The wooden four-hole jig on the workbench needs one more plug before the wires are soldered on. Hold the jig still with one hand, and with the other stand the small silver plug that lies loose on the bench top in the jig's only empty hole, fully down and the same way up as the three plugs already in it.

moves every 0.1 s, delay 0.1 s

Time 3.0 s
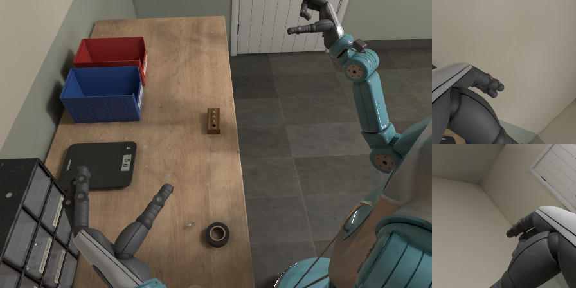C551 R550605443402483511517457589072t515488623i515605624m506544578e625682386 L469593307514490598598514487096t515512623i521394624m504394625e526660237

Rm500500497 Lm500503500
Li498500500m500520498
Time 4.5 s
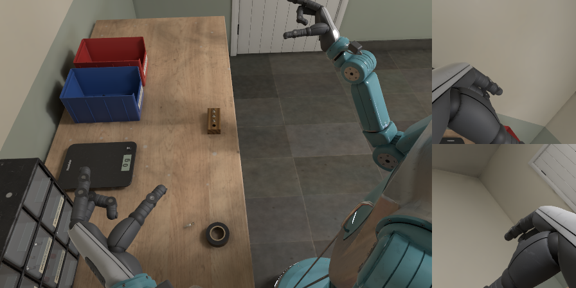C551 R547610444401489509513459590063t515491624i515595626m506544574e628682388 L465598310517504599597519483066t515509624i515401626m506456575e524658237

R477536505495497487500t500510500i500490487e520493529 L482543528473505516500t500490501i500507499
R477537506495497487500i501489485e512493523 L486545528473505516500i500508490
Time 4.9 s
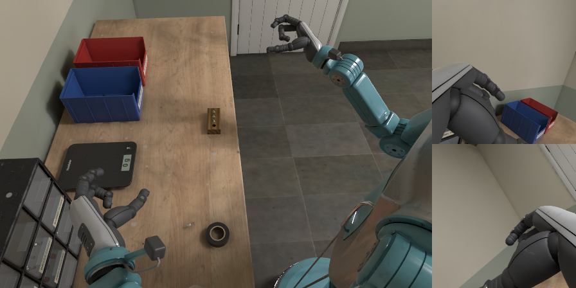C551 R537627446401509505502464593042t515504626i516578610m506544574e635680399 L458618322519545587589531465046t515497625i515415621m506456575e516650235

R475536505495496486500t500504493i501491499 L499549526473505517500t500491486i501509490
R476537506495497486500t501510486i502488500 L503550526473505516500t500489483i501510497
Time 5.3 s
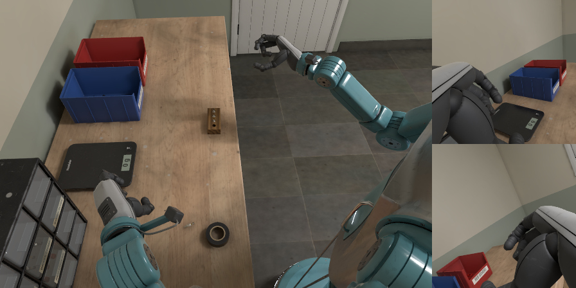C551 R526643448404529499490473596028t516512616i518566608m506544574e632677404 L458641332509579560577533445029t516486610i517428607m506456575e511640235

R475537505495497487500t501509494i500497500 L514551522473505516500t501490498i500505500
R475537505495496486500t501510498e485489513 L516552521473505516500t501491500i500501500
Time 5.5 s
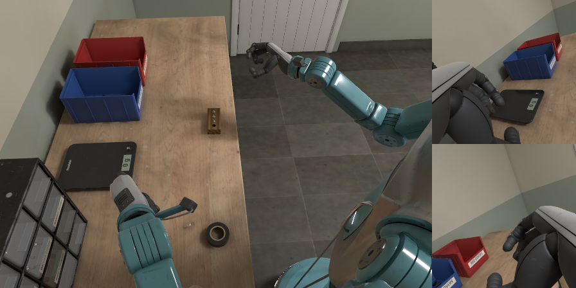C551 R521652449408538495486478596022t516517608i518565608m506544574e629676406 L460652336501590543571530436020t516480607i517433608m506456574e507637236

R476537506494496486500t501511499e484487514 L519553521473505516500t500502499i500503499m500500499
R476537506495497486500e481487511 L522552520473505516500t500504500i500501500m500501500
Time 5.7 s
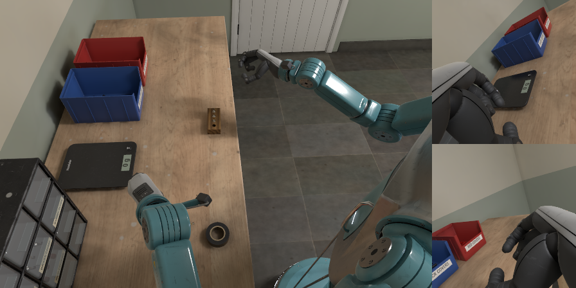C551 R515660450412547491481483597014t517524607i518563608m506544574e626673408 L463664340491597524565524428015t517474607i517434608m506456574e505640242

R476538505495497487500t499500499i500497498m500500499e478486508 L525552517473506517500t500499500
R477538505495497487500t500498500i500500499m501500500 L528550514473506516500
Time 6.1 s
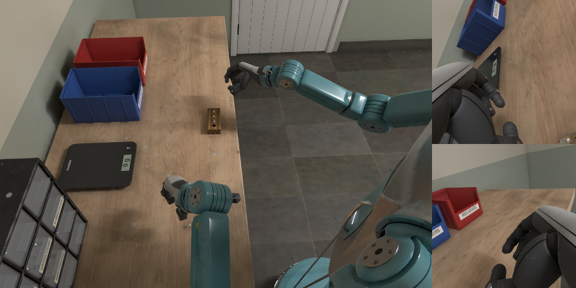C551 R506677452424562483474495596011t517527606i518562607m506544574e617667412 L473686346469594487555507417014t517474607i517435608m506457574e504652258

R489526503498499494500t501504500e490488508 L524530501489502507500t501497498i501505498m500499498
R495519503t500502499i500497499m500500499 L518520498t501498500i500501500m500499500
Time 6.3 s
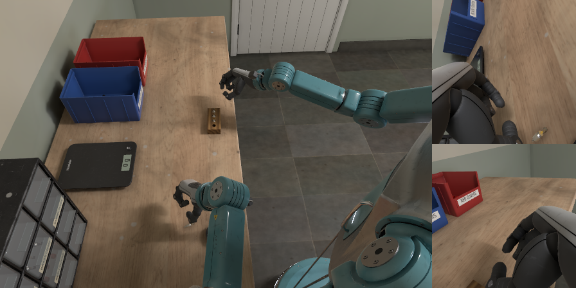C551 R503684452428566480473499596008t517530606i518562608m506544575e613664413 L478693346461589476553500415013t517474606i518435607m506457574e506657264

R498510500t500501500i499500500 L510510498499500500500t500498500i500501500
Lt500499501i499498501m500500501
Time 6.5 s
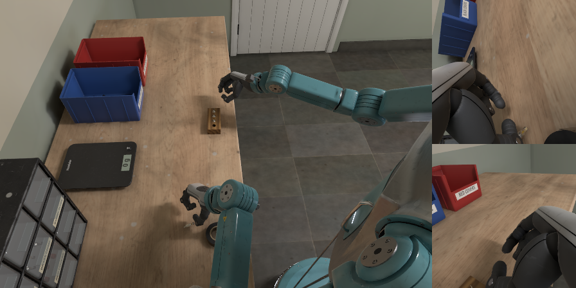C551 R502688453429567480472500596006t518531606i518561607m506543574e612663414 L482697346460588475553500415011t517472606i518437607m506456573e508660264

Ri500501501 L500500500500500500500
Rm500500501
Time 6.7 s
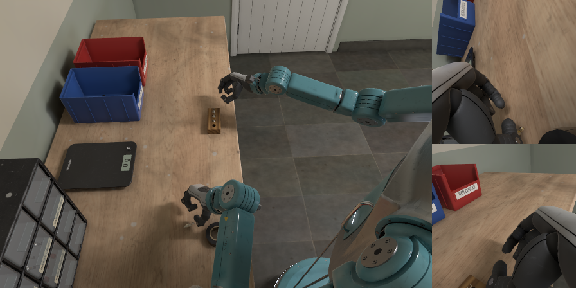C551 R502688453429567480472500596006t517531606i518562608m506543574e612663414 L482697346460588475553499415010t517471606i518436607m506456574e508660265

hold
R499499498t500502500i500497500 L499499500
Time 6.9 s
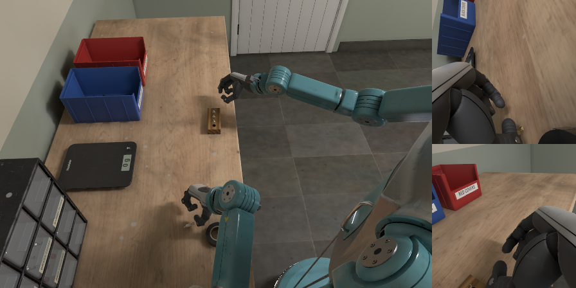C551 R502688452429567480472500596006t517531606i518562608m506543574e612663414 L482697345460588475553500415010t517471607i518435608m506456574e508660264

R496495491t500505500i500495500 L498493497
R492493484i500495500 L496489493
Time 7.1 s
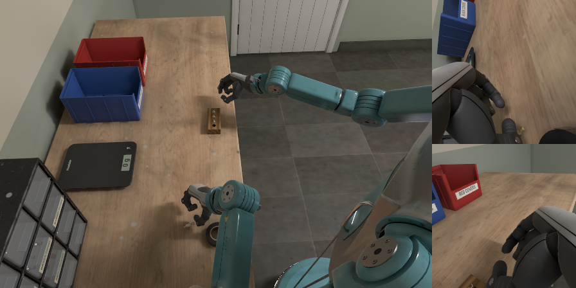C551 R502687452429567480473500596005t517532606i518561608m506543574e611663413 L482697345460588475553500415010t517471607i518435608m506456574e508660264

R490503481i501495500 L494498489
R491518484t500502500i501494500 L493511486
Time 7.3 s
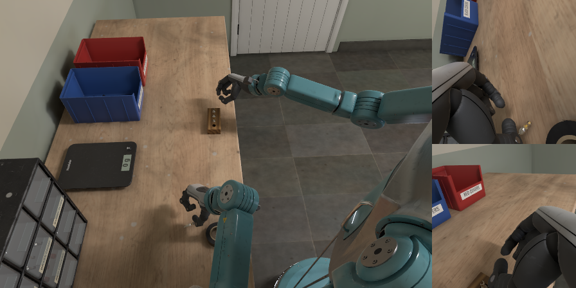C551 R500686448428567480472500596000t517535606i518558608m506543574e610664412 L481694344460588475552500415010t517471607i518435608m506456574e508659263

R495524491i501494500 L494517490
R499520497t500502500i500495499 L497516496501500500500
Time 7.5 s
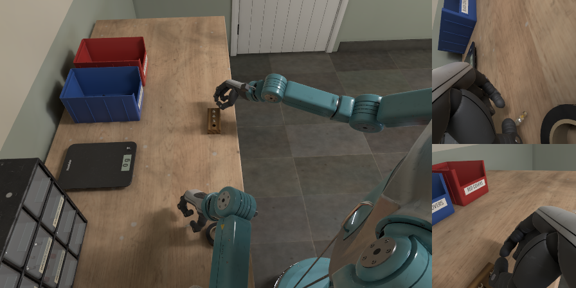C551 R498691445429567480473500596000t517537606i519554608m506543574e609665409 L479697341460588475553500415010t517471607i518435608m506456574e508658260

R500511499t500502500 L500510499
R500504500t500503500
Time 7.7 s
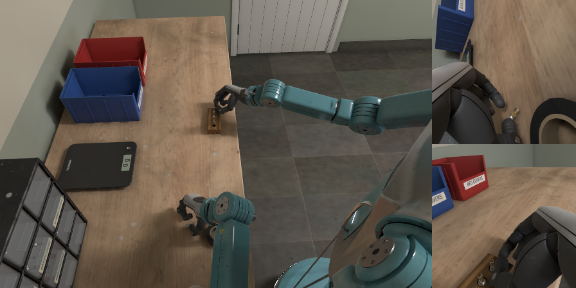C551 R498695445429567480472500596000t517537606i519552608m506543574e608666408 L479701340460588476553500415010t517471607i518435608m506456574e509659258

Rt500504500
Rt500505500
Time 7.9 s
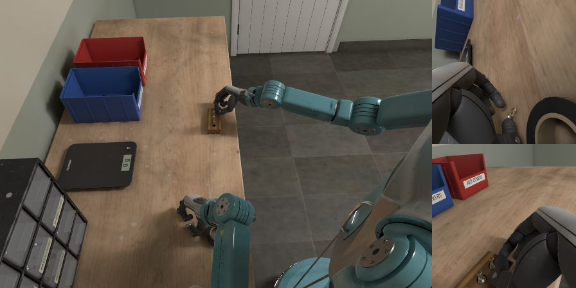C551 R498695444429567480472500596000t517539607i519551608m506543574e608666407 L479701340460588476553500415010t517471607i518435608m506456574e509659258

Rt500501499i500498499m500500499 L500500500
Rt501502498i501497498m500500497 L500501500500502500500
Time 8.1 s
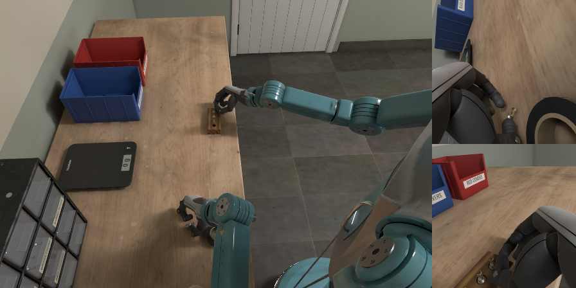C551 R498695445429567480472500596000t517540607i519552608m506543574e608666408 L479701340460588476553500415010t517471607i518435608m506456574e509659258

L500503500499504500500
Rm500500497 L500504499
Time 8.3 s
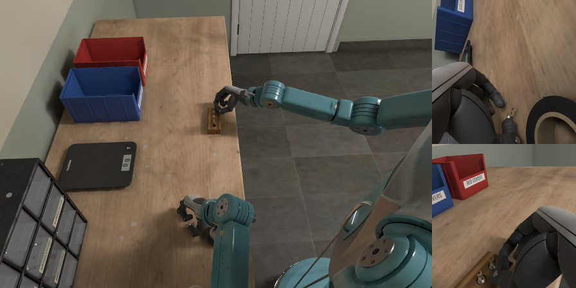C551 R498695445429567480472500596000t518540606i519551608m506543573e608666408 L479701340460588476551500414010t517471607i518435608m506456574e509659258

Rt500502499m500500497 L500504500
Rm500500497 L500505500
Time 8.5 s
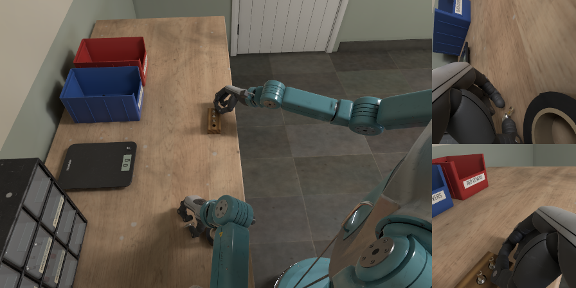C551 R498695445429567480473500596000t518540606i520551608m506543571e608666408 L479702340459588476550500413010t517471607i518435607m506456574e509658257

L500500500
Li500499501
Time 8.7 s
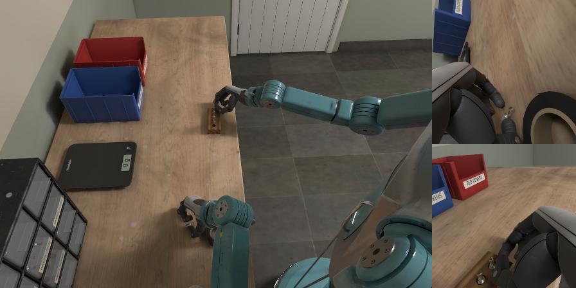C551 R498695445428567480473500596000t518540606i520551608m506544569e608666408 L479702340459588477550500413010t517471606i518436607m506456574e509658257

Rt500501499i500498499
hold
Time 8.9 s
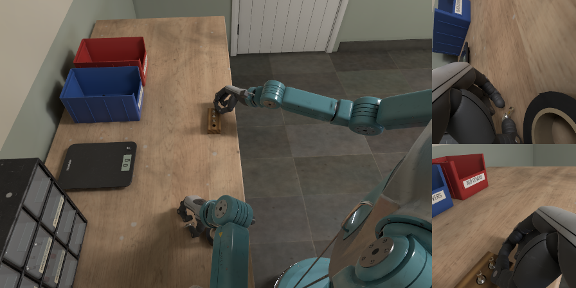C551 R498695445429567480473500596000t517540606i520551608m506543569e608666408 L479702340459588476550500413010t517471607i518435608m506456574e509658257

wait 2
Lt500498500i500501500
Lt500495500i500505500
Ri500499499
Li500505500
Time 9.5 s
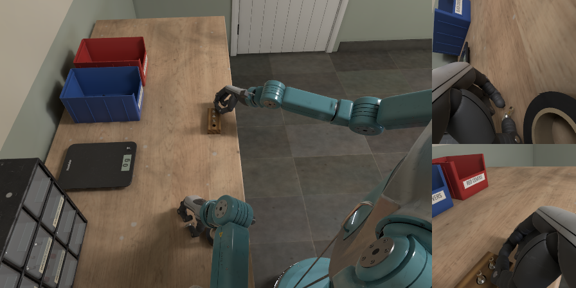C551 R498695445429567480473500596000t517539606i519551607m506543569e608666408 L479702340459588476550500413008t517469607i518436608m506456574e509658257

Lt500498500i500505500
Li500505500
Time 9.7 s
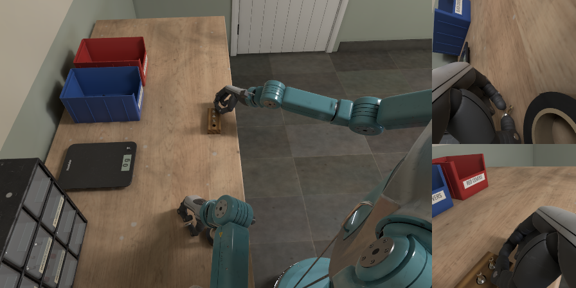C551 R498695445429567480473500596000t517539606i519551607m506543569e608666408 L479702340459588476550500413004t517467607i518440608m506456574e509658257

Lt500498500i500505500
Lt500498500i500505500
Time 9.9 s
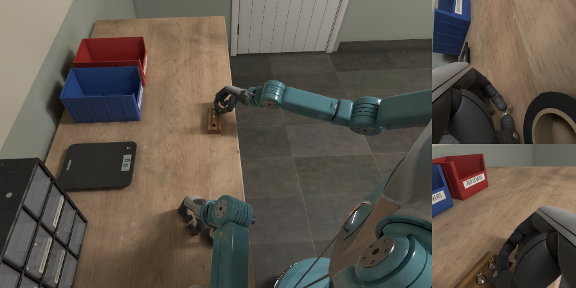C551 R498695445429567480473500596000t517539606i519551607m506543569e608666408 L479702340459588476550500413001t517465607i518442608m506456574e509658257

Lt500497500i500505500
Lt500500499i500501499
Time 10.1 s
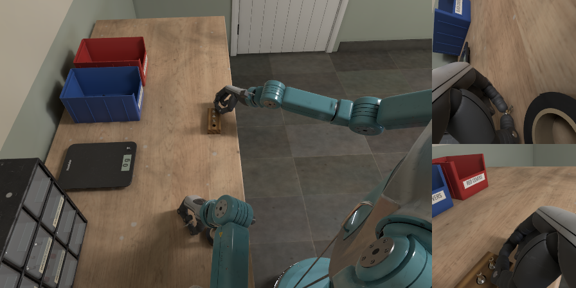C551 R498695445429567480473500596000t517539606i519551607m506543569e608666408 L479702340459588476550500413000t517465607i519444608m506456574e509658257

L500502499t501500498m500500497
L500503499t501498498i501503498
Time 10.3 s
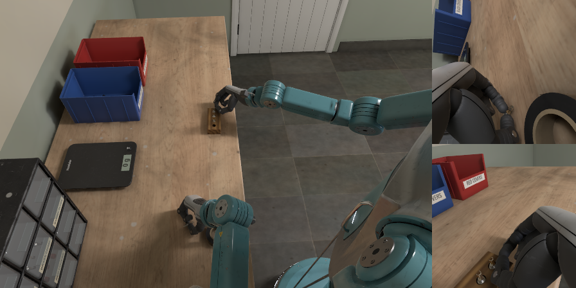C551 R498695445428567480473500596000t517539606i519551607m506543569e608666408 L479702340459588477550500413000t517465607i519445609m506456574e509658257

Lm500500497
L501502500m500500497
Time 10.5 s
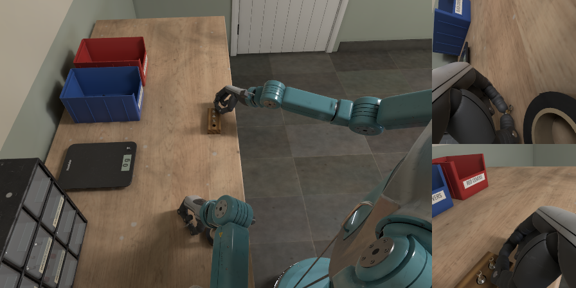C551 R498695445429567480473500596000t517539606i519551607m506543569e608666408 L479702340459588477550500413000t518465606i519445607m506456572e509658257

L501503500
Lm500500498
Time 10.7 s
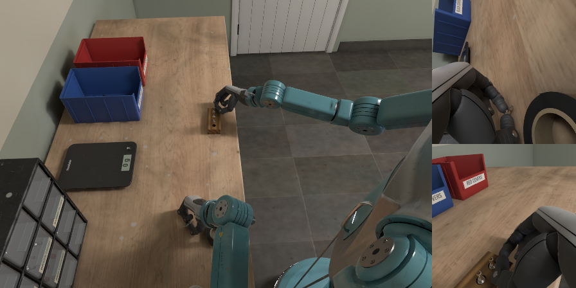C551 R498695445428567480473500596000t517539606i519551607m506543569e608666408 L479702340459588477550500413000t518465606i519445607m506456570e509658257

hold
hold
hold
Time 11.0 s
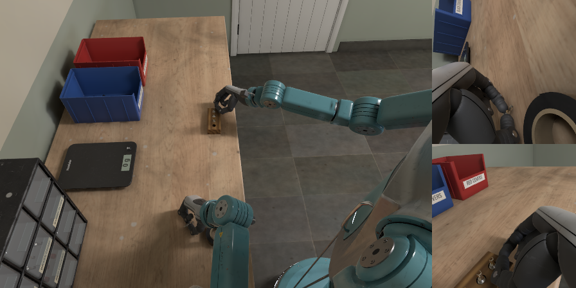C551 R498695445428567480473500596000t517539606i519551607m506543569e608666408 L479702340459588477550500413000t518465606i519445607m506456569e509658257

R500501500
R500502500
R500503500
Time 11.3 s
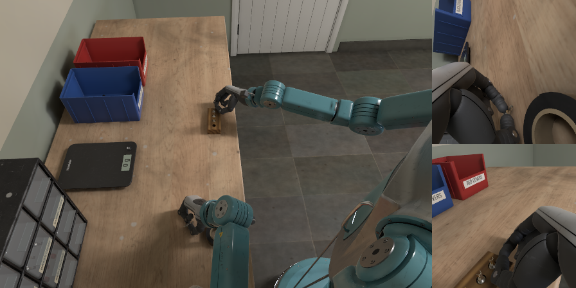C551 R498695445428567480473500596000t517539606i519551607m506543569e608666408 L479702340459588477550500413000t518465606i519445607m506456569e509658257

R500503500
R500503500
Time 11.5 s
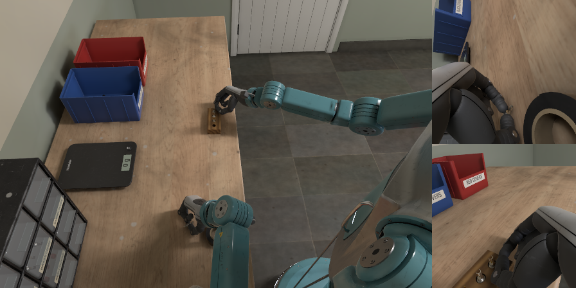C551 R498696445428567480472500596000t517539606i519551607m506543569e608666407 L479702340459588477550500413000t518465606i519445607m506456569e509658257

R500503500
R500503500
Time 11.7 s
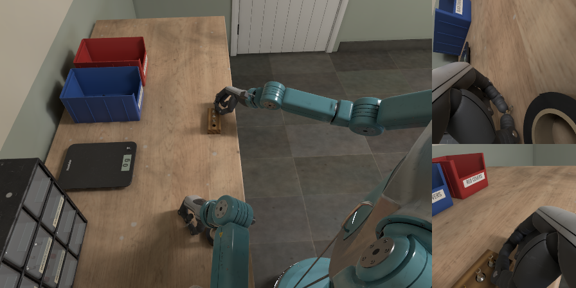C551 R498696444428567480472500596000t518540606i519551607m506543569e608666407 L479702340459588477550500413000t518465606i519445607m506456569e509658257

R500504500t500502499i500498499
Rt500505497i501495497m500500499
Rt501508496i502493496m500501498
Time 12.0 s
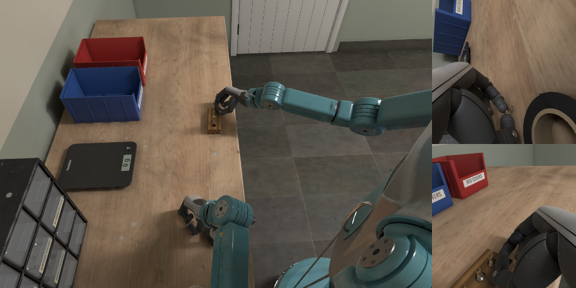C551 R498696444428567480472500596000t518540605i519551607m506543569e608666407 L479702340459588477550500413000t518465606i519445607m506456569e509658257

Rm500500497
Rt500507496m500500497
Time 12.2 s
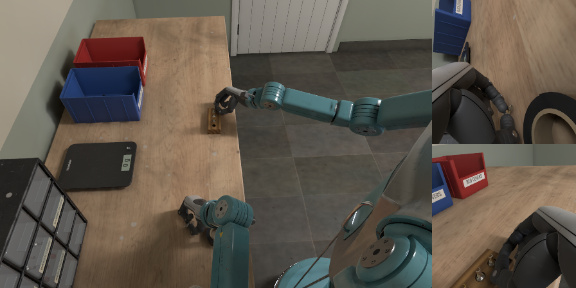C551 R498696444428567480472500596000t518540605i521551607m506544568e608666407 L479702340459588477550500413000t518465606i519445607m506456569e509658257

Rt500505497i497497498m500500497
R499503501t499500500i496501500m500500497 L500500500500500500500
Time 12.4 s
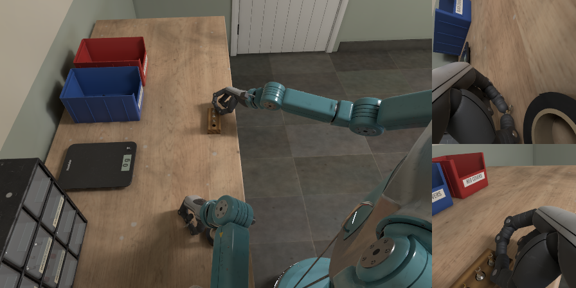C551 R498696444428567480472500596000t519541605i524549607m506544566e608666407 L479702340459588477550500413000t518465606i519445607m506456569e509658257

Rt499499500i497501500m500501499 L500498500
Rm500500502 L495494502502500499500
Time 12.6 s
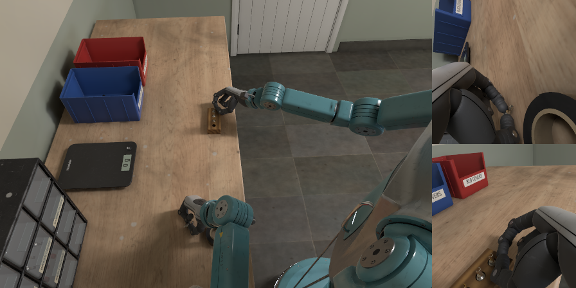C551 R498696444428567480472500596000t518541605i522550607m506544564e608666407 L479702340459588477550500413000t518465606i519445607m506456569e509658257

Rt499503498i500496497 L483489507507497495500
Rt500506497i501494496m500500501 L472485516512493490500
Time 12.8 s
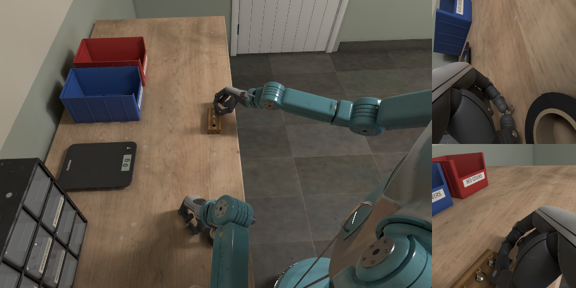C551 R498696445428567480472500596000t518540605i520552607m506544564e608666407 L478701340460589478550501413000t518465606i519445608m506456569e509658257

Rm500501499 L468481532518491486500
Rm500501498 L473479547522489484500
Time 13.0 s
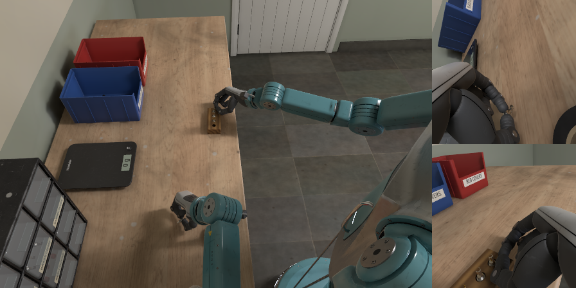C551 R498696444428567480472500596000t518540604i521551606m506544566e608666407 L473698344467593484554504416000t518465606i519445608m506456569e507657258

L483481555524488483500
Ri498497498 L493484558524488483500
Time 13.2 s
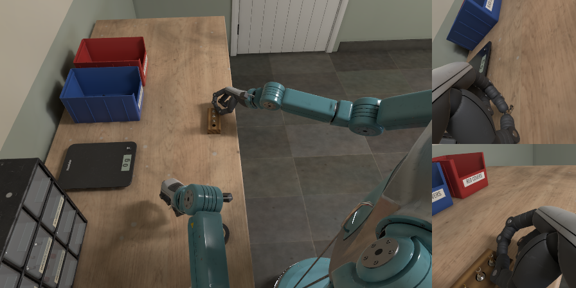C551 R498696444428567480472500596000t519540604i524550606m506545564e608666407 L467694354479598497561510422000t518465606i519445608m506456569e506658265

Rt500505497m500500499 L502488559524488483500
L509491560524488483500
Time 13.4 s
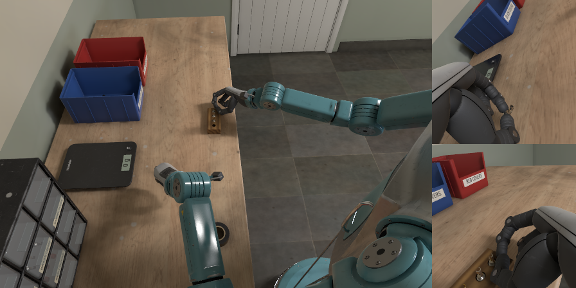C551 R498696445428567480473500596000t519540604i524550606m506545564e608666407 L466690366492599513570515430000t518465606i519445608m506456569e506660274

Rt500504497 L514493559524487483500
L517495559524487483500e521514539
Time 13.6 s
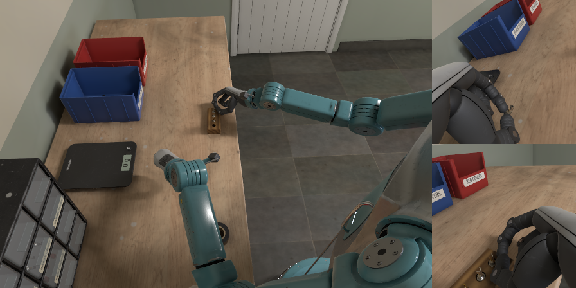C551 R498696444428567480473500596000t518540604i523550606m506545563e608666407 L468688380503596529577517439000t518465606i519445608m506456569e509663283

Rt499504497i499497498 L521498558524488483500
L525501556524488483500e529513535
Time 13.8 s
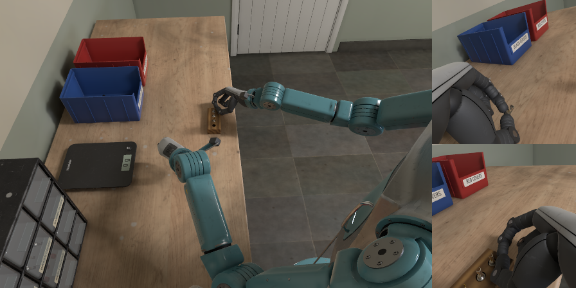C551 R498696445428567480473500596000t518540604i523550606m506545563e608666407 L472686393511588546585516450000t518465606i519445608m506456569e513666292

R501503500i499498498 L530504554524487483500e526509530
L533506550524488483500e530509528
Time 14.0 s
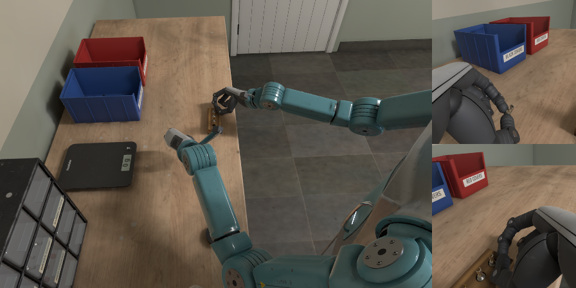C551 R498696445428567480473500596000t518540604i523550606m506545563e608666407 L477686405517577562591512460000t518465606i519445608m506456569e519669300

Rt499503498 L536510543522489485500e541513528
L535513532517491488500e543513524
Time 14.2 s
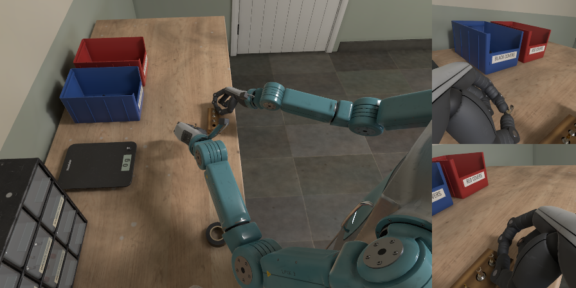C551 R498696444428567480473500596000t518540603i523550605m506545563e608666407 L484686417520562576595507470000t518465606i519445608m506456569e524670306

L530513519509495494500e529508513
L521510508503498498500e514504503
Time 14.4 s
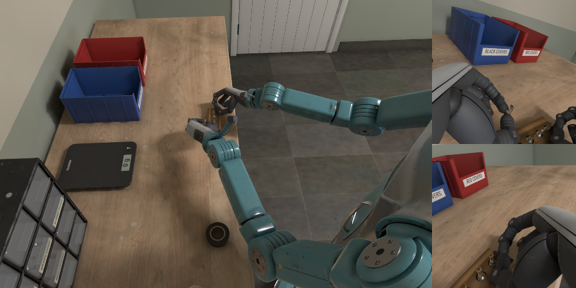C551 R498697444428567480472500596000t518540603i523551605m506545563e608666407 L489688423520552583597502476000t518465606i519445608m506456569e534673311

L510506502e505502500
Le501501500
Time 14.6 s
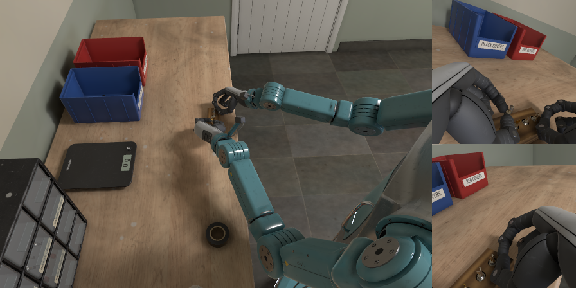C551 R498697444428567480473500596000t518540603i522551605m506545563e608666407 L496691426519547586598500479000t518465606i519445608m506456569e537674312

Ri500498499
Rt499502498 L500500500
